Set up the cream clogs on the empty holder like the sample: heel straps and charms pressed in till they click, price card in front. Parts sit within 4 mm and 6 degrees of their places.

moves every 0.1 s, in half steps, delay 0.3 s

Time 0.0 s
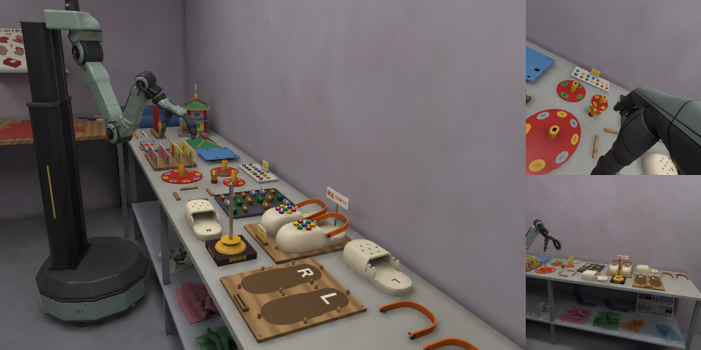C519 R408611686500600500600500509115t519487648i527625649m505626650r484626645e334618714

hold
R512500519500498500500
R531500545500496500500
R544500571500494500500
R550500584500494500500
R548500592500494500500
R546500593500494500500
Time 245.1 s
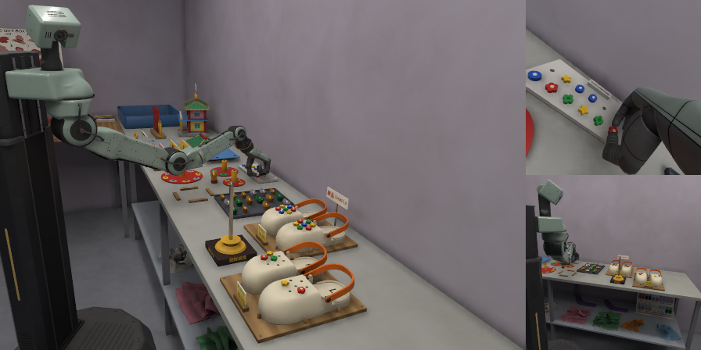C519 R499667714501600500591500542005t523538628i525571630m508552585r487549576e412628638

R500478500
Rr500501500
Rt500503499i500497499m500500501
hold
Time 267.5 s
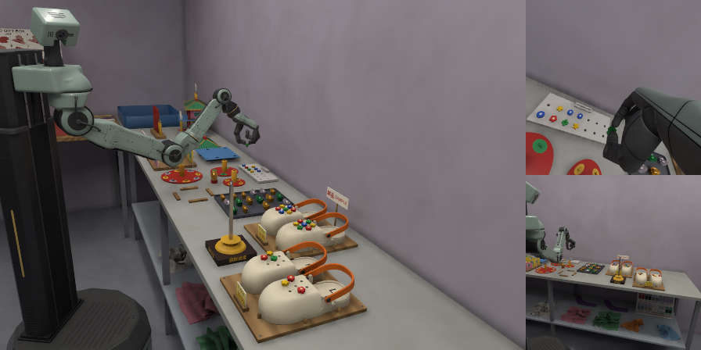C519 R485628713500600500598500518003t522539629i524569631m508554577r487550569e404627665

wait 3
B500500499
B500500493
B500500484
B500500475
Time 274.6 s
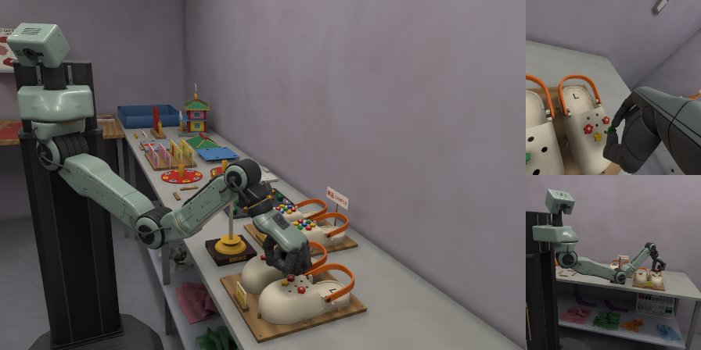C519 R519640461499600500588500453003t522539629i524569631m508554577r487550569e430634505

R503534495500494498500
R500522498
R500508500500500500500
hold
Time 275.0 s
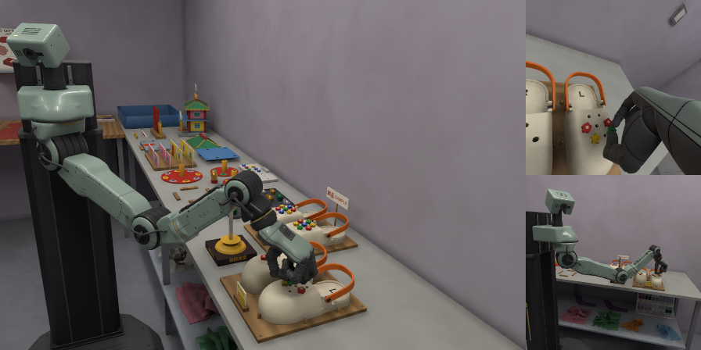C519 R521647459500600500594500465003t522539629i524569631m508554577r487550569e428634502

hold
R500502502
R500506502500502498500
R500508500
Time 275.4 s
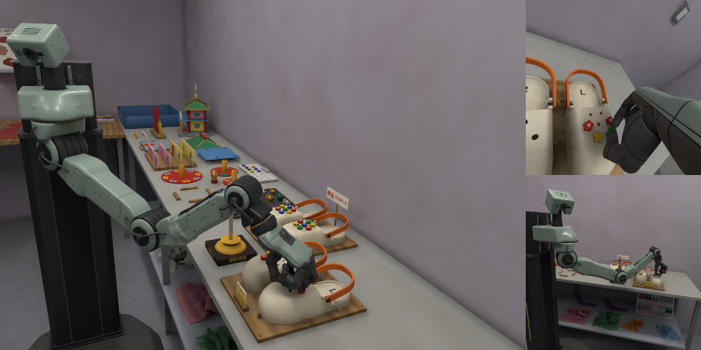C519 R521648459500600500594500465003t522539629i524569631m508554577r487550569e428635502

R498510500500502500500
hold
hold
hold
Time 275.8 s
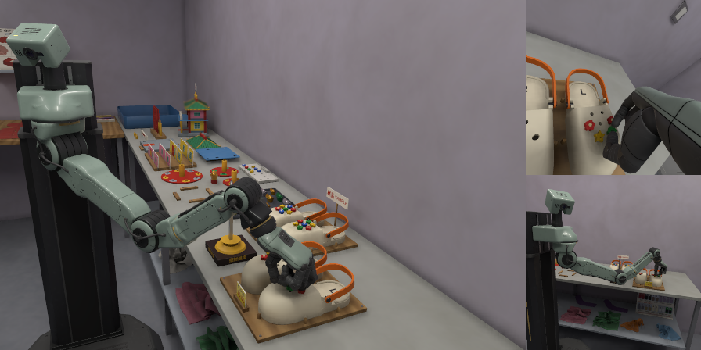C519 R521650459500600500593500464003t522539629i524569631m508554577r487550569e427636503

hold
hold
R500502498
hold
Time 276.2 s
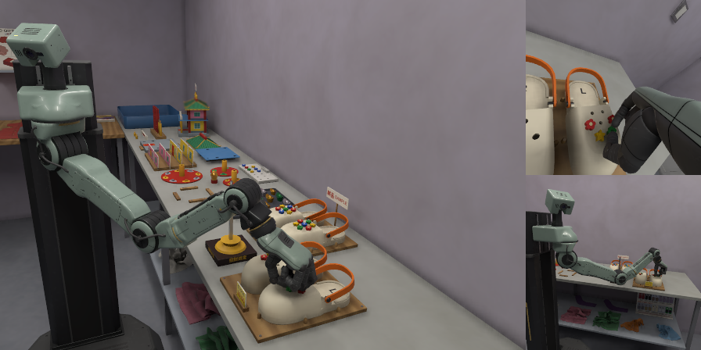C519 R521650459500600500593500464003t522539629i524569631m508554577r487550569e427637503

hold
hold
Rt500503499i500497498r500501500
Rt500501500i500499500r500501500
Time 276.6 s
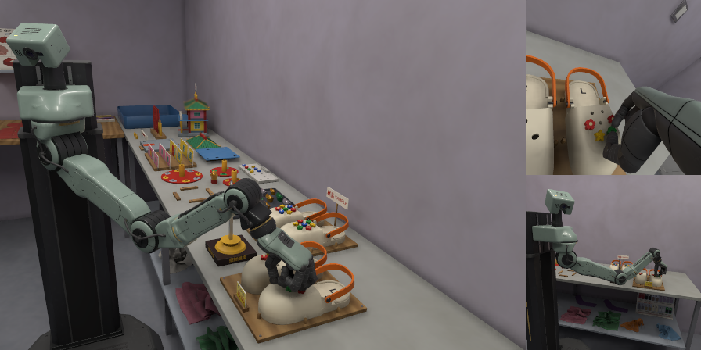C519 R521650459500600500593500464003t522539629i524569631m508554577r487550569e427636503

Rt500499500i500501500r500499500
Rr500499500
Ri500502500
Rt500498500
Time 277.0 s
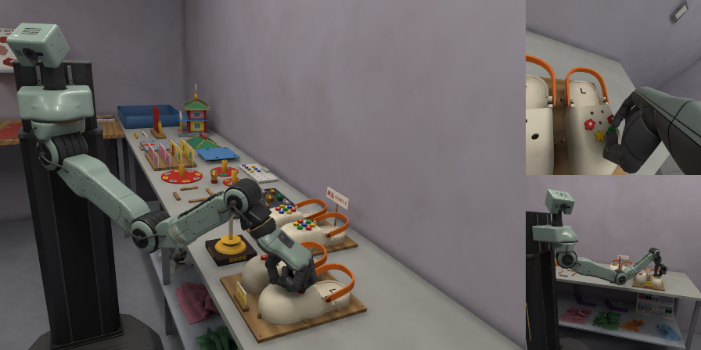C519 R521650459500600500593500464004t522538629i524569631m508554577r487551569e427637503

Rt500496500i499505501
Ri499509501m500499504r500499503
Rt500499499i499509500m500500507r500499507
Ri499507500m500499509
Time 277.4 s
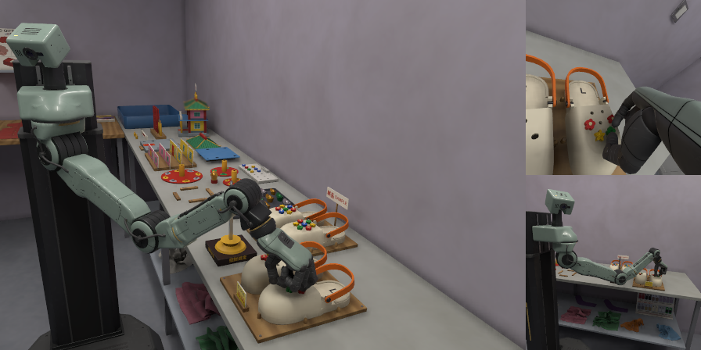C519 R521650459500600500593500464007t522536629i524571630m508554577r487550569e427637503

R500494500t500499500i499506500m500500507r500500506
R496462497500502500500i499505500m500500505r500500504
R493428492500506500500i499501500
R481410482500518500500i500498500
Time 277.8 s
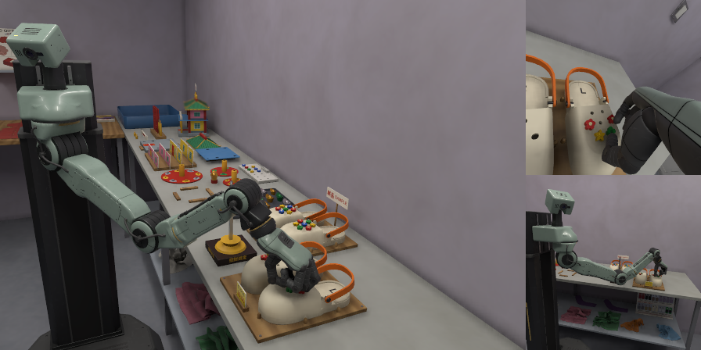C519 R521649459500600500593500464012t522535628i523580630m508552587r487549576e427636503

R469408471500528500500i500497501r500500501
R465408464500534500500i500498500
R461410461500536500500
R461410461500536502500i500499500
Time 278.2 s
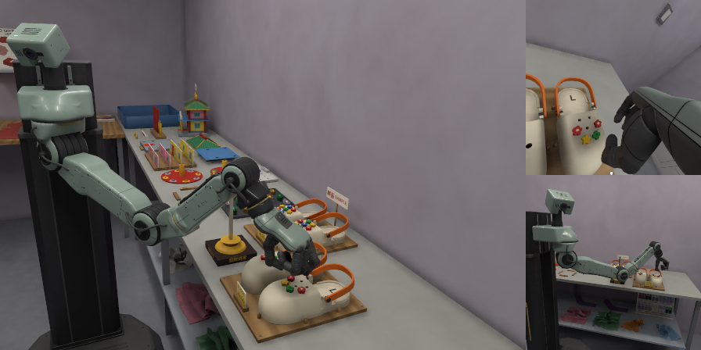C519 R517631455501600500588499452014t522533629i523581631m508553589r487549579e430627500

R461410461500536502500
R463412462500536502500
R465420464500534500500
R471434471500528500500
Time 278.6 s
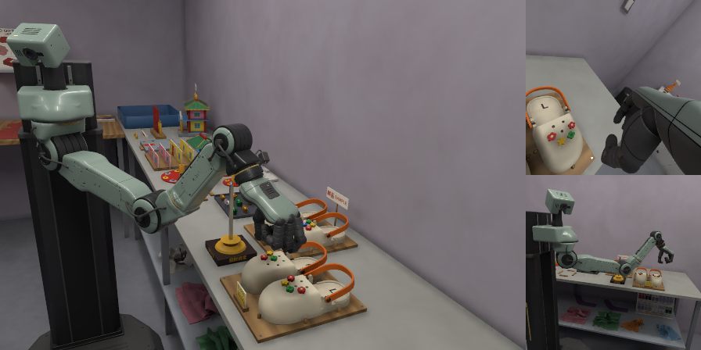C519 R509611446501600500571500429013t522534629i523579631m508553589r487549580e432615496

R478450479500520502500
R490474490500510502500
hold
hold
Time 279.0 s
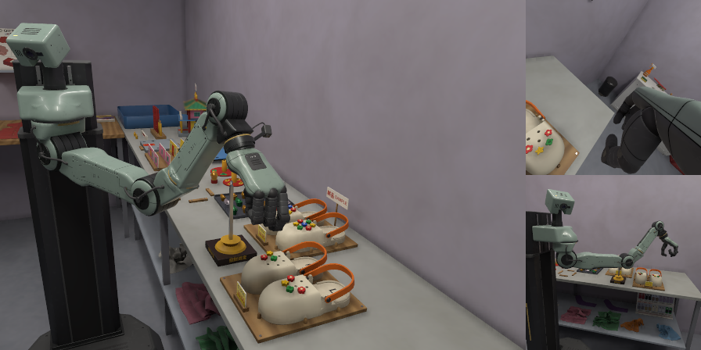C519 R502596439501600501554500416013t522534629i523579631m508553589r487549580e433602494

hold
hold
B498500500
B492500500
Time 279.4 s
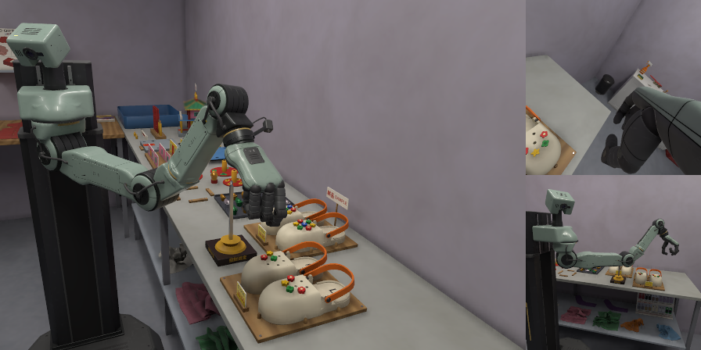C519 R502596439500600500553500415013t522534629i523579631m508553589r487549580e433601494

B484500500
B475500501
B468500502
B461500502
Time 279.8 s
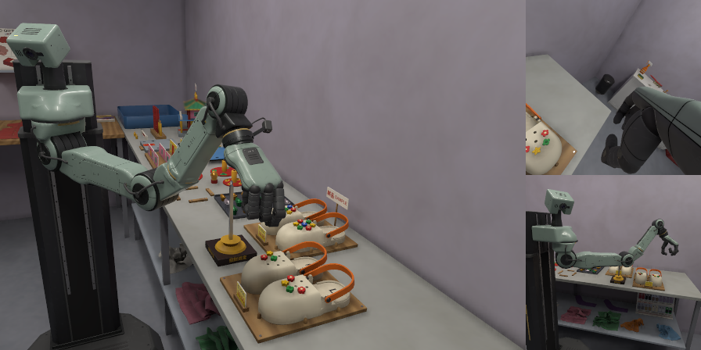C519 R500596442500600501553501415013t522534629i523579631m508553589r487549580e431601497

B455500502
B450500501
B446500501
B443500501
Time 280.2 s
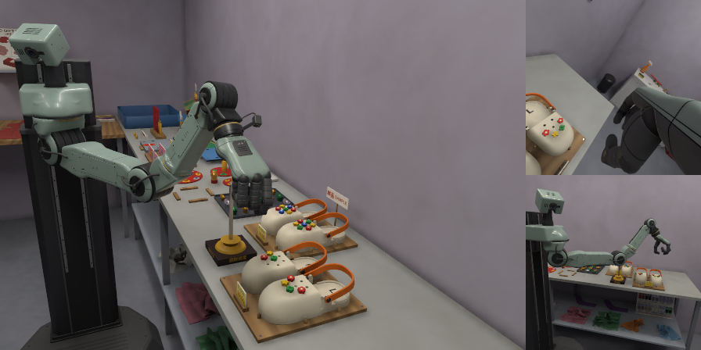C519 R493596458500600501553501415013t522534629i523579631m508553589r487549580e424601513

B441500501
B440500501
B439500501
B440500501
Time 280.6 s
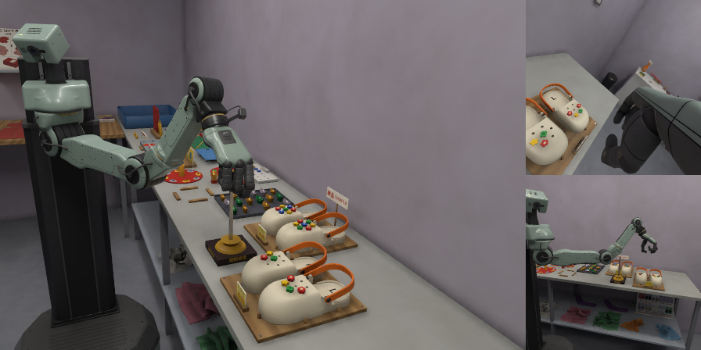C519 R483596481500600500553500415013t522534629i523579631m508553589r487549580e413601536

B442500501
B446500501
B451500500
B456500500
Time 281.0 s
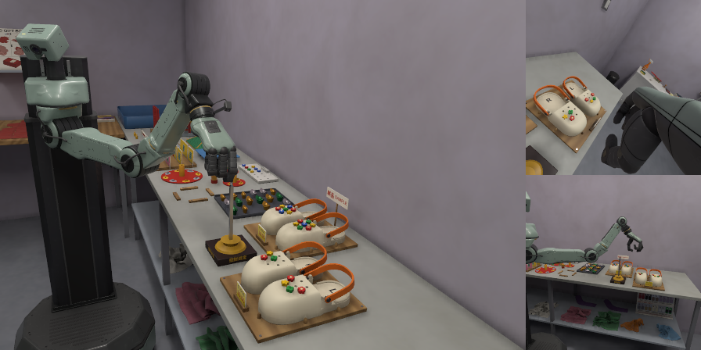C519 R472595506500600500554500416013t522534629i523579631m508553589r487549580e402601560

B461500500
B468500501
B475500501
R501502496500500500500 B483500500
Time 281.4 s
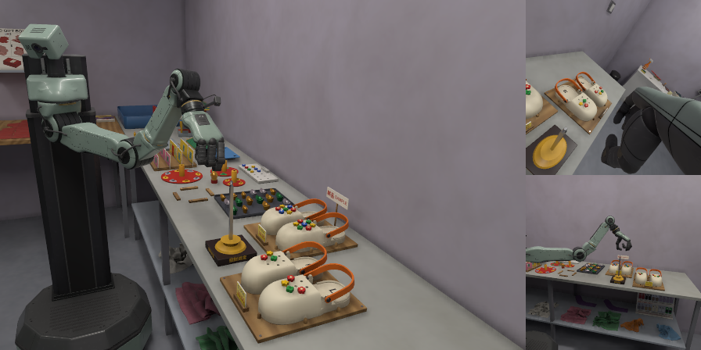C519 R463595524500600500554500416013t522534629i523579631m508553589r487549580e394601579

R501502496 B491500500
B498500501
B501500505
B501500512
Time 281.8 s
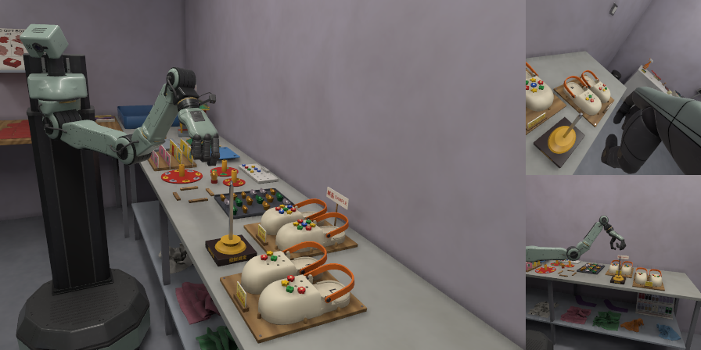C519 R460595532500600500554500416013t522534629i523579631m508553589r487549580e390601586

B500500519
B500500526
R501500504 B500500532
B500500538
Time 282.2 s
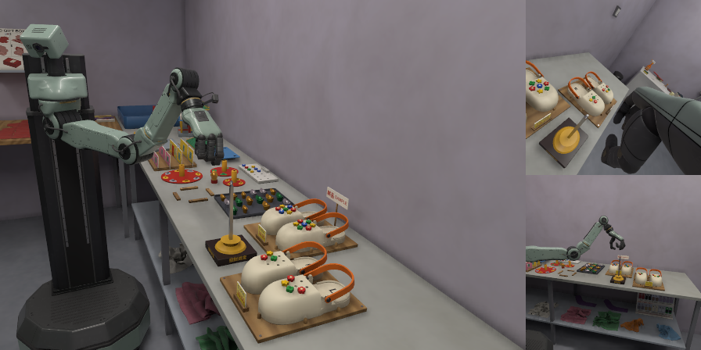C519 R464596538500600500557500418013t522534629i523579631m508553589r487549580e393601590

B500500543
R500498502 B500500549
B500500553
B500500557
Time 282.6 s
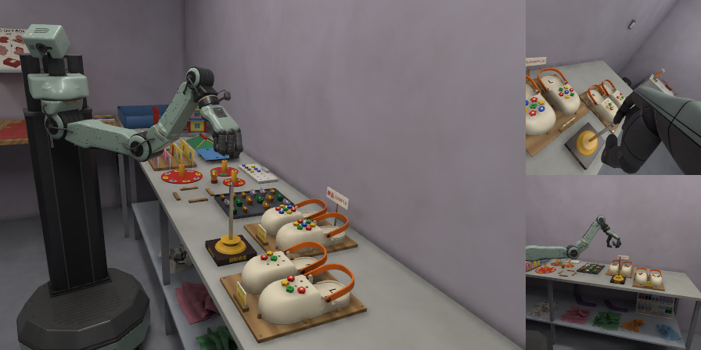C519 R477596558500600500566500425013t522534629i523579631m508553589r487549580e400601601

B500500560
R502500502 B500500563
B500500565
B499500566
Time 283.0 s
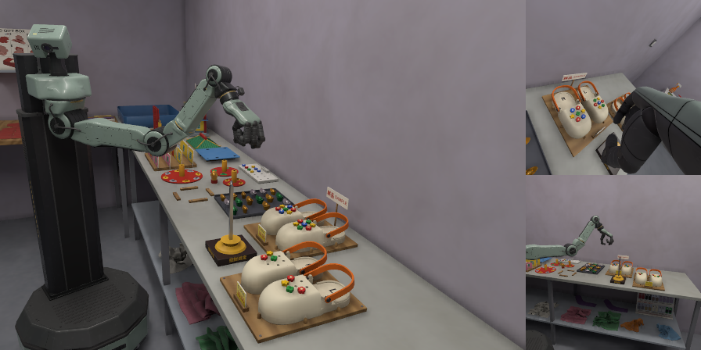C519 R492596592500600500578500438013t522534629i523579631m508553589r487549580e409601621

B499500566
B500500566
B500500566
B500500565
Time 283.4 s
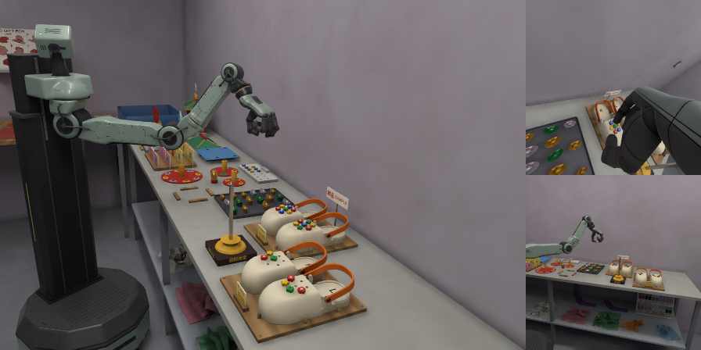C519 R502596634500600500589500455013t522534629i523579631m508553589r487549580e414601645

B500500563
R498498500 B500500560
B500500556
B500500552
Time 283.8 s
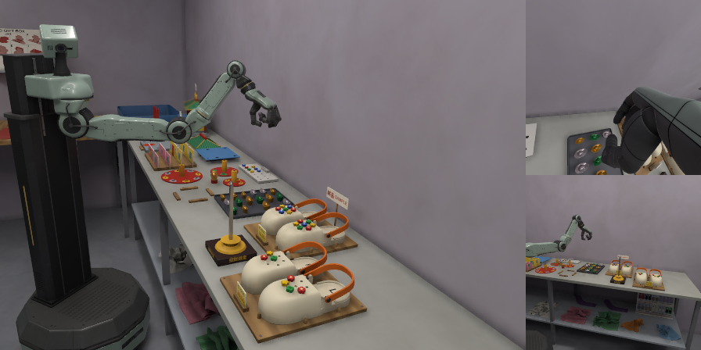C519 R503596676500600500597500474013t522534629i523579631m508553589r487549580e415601669

R500500498 B500500548
B500500543
B500500538
R500500498 B500500532
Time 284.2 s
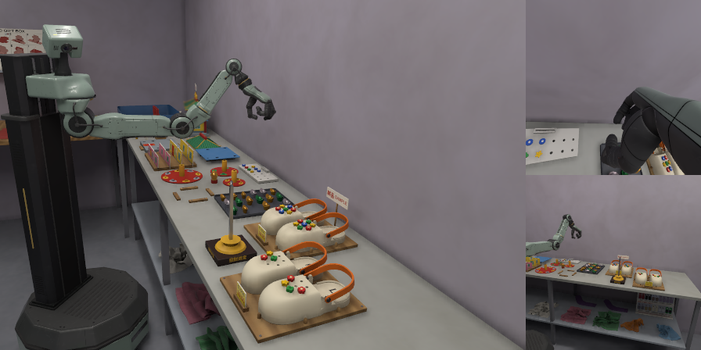C519 R497595710500600500600500490013t522534629i523579631m508553589r487549580e411601689

B500500525
R501500496 B500500519
B500500513
R501498496
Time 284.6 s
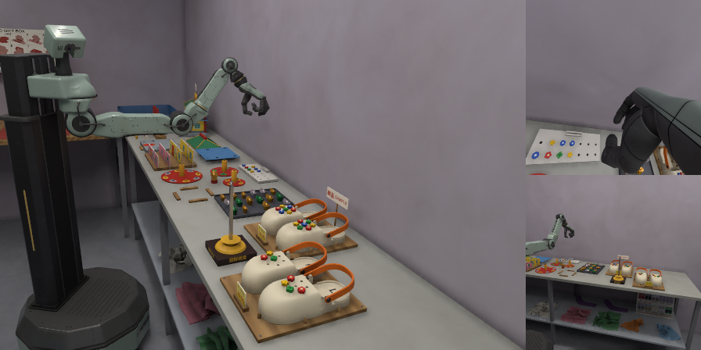C519 R491596730500600500600500500013t522534629i523579631m508553589r487549580e408601700

hold
hold
hold
hold
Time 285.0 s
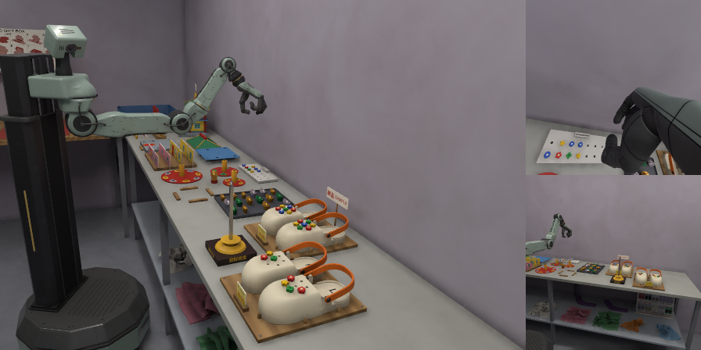C519 R489595734500600500600500503013t522534629i523579631m508553589r487549580e407601703

R506536499500512500500
R513572499500524500500
R516594501500530500500
R516600501500534500500
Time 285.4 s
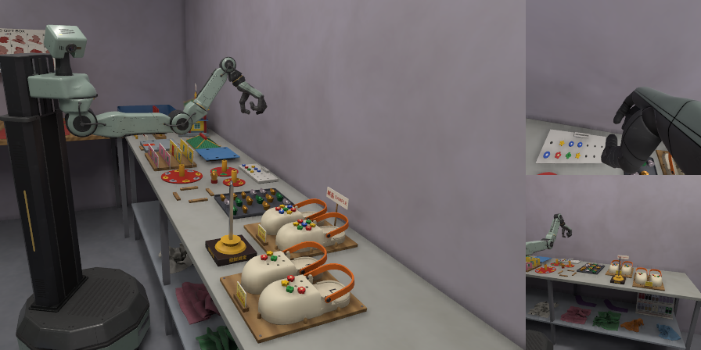C519 R490598734500600500600500499013t522534629i523579631m508553589r487549580e407603703

R516602499500534500500
R516598499498534500500
R516600499498534500500
R516602499500532500500
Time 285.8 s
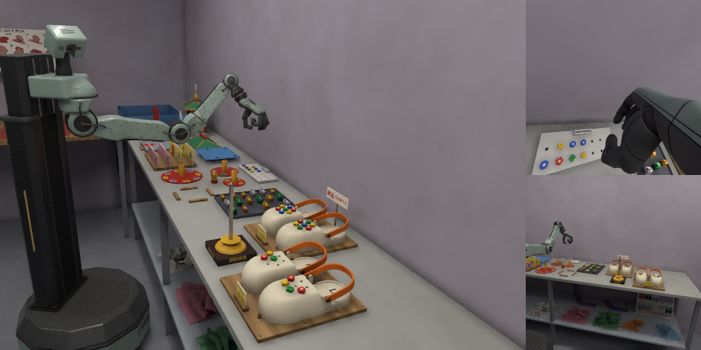C519 R494620734500600501597501474013t522534629i523579631m508553589r487549580e404615705

R515600499500530500500
R513598499498526498500
R508590500500516498500
R504580501500510500500
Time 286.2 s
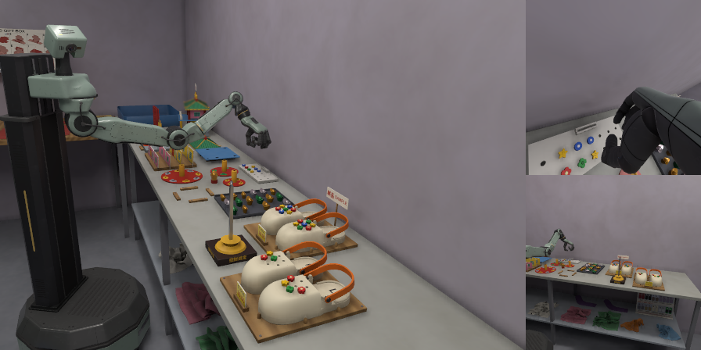C519 R497643734499600500587501451013t522534629i523579631m508553589r487549580e401621706

R502560500
R500540500
R500522500
hold
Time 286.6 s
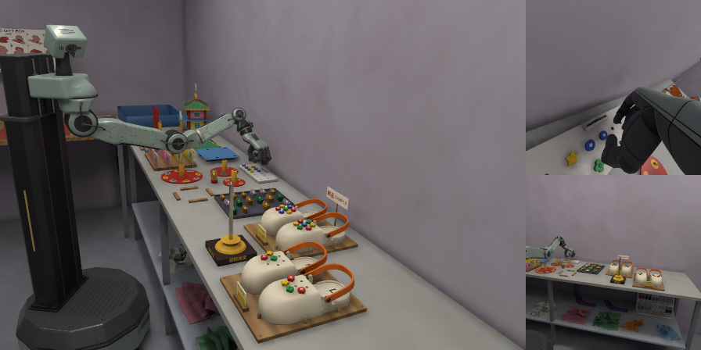C519 R499661734499600500582500443013t522534629i523579631m508553589r487549580e400626706

hold
hold
hold
hold
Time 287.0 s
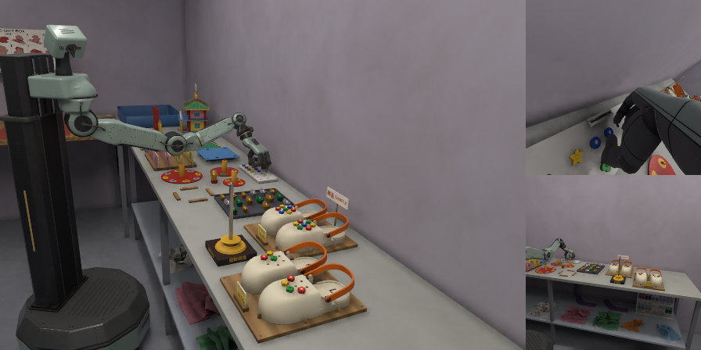C519 R499663734500600500582500443013t522534629i523579631m508553589r487549580e399627706

R500506500
R500514500
R500516500
R500514500500500498500
R500510498
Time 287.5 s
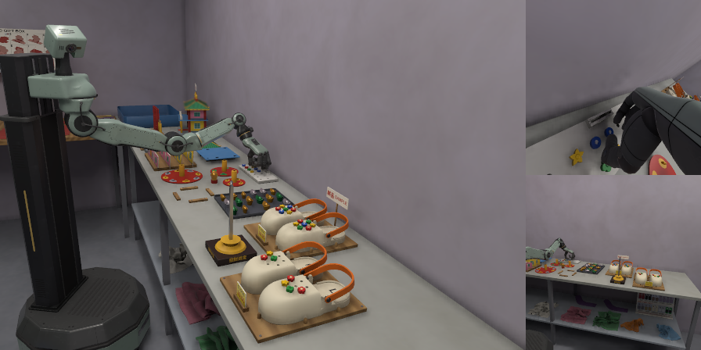C519 R499665734500600500582500443013t522534629i523579631m508553589r487549580e399628706

hold
R500498500
Rt500501500i500498500
Rt500504500i500495500
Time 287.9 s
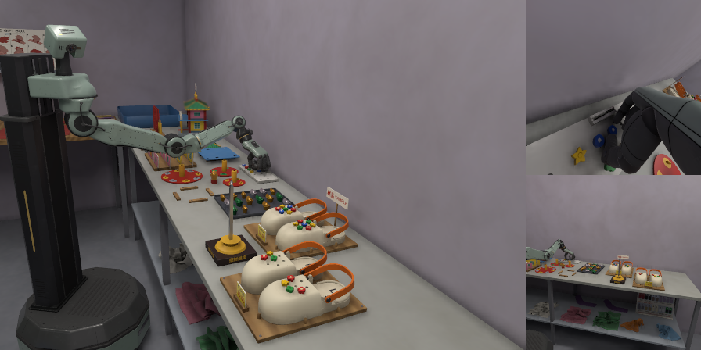C519 R499667734500600500582500443013t522534629i523579631m508553589r487549580e398629705

Ri500495500
Rt500504500i501495500
Ri501495500
Ri501495500
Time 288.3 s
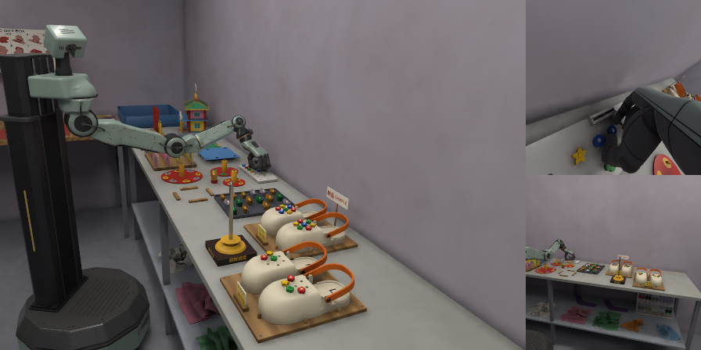C519 R499667734500600500582500443008t522537629i524575631m508553589r487549580e398629705

Rt500502500i500495500
Rt500498499i500499499
Rt500501498i500497498m500500498r500500498
Rt501502498m500500496r500500496
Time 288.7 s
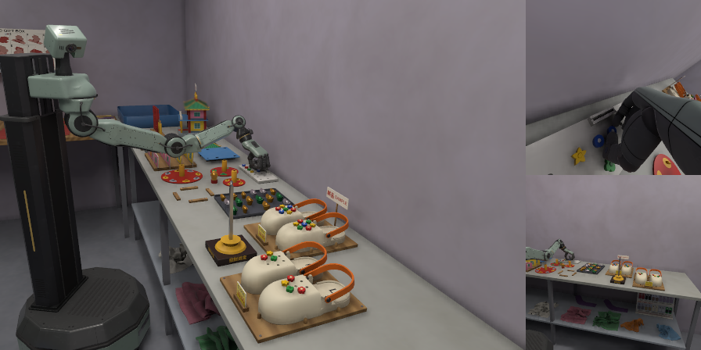C519 R499667734501600500582500443004t522538629i524570631m508553589r487549580e398629705

Rt501503499i501496499
R500492500t501504499i501496498m500500496r500500496
R500484500i501495498m500500496r500500497
R500472500m500500496r500500497
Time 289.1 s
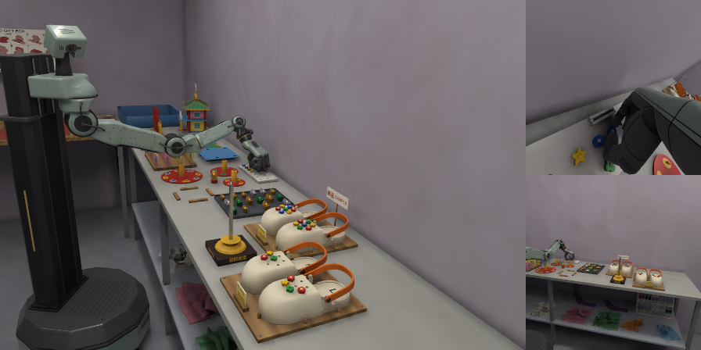C519 R499667734500600500582500443004t522538628i524570631m508553586r487549576e398629705

R498468500t500503499i500496499m500500496r500501497
R498478500i500498499
Rt500503499m499500500
Rm500500501r500500501
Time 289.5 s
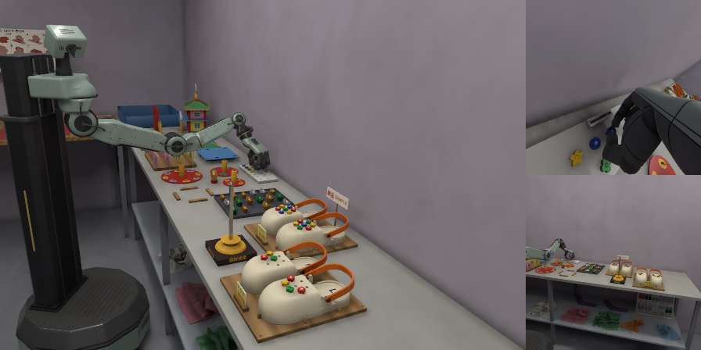C519 R499662734501600500582500443004t522538629i524569631m508553581r487549572e399627706

Rm500500502
R500494500
R500468500
R499436504500498500500
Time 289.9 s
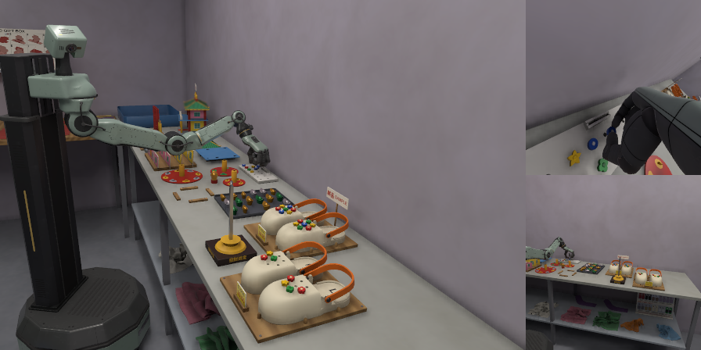C519 R499661734500600500582500443004t522538629i524570631m508553581r487550572e399627706

R494414509500492500500
R491406512500488500500
R490406518500484502500
R489404524500480502500
